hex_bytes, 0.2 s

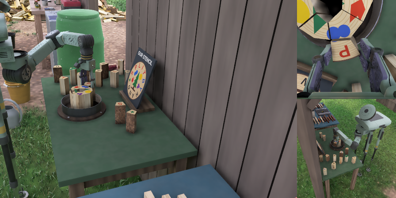R -319 647 1483, 0 100 0, -80 0 60, 56. Base. Camera 775, 2 44 90, 100 -4 0

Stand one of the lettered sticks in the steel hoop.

8008098408057FF7F972B800800800
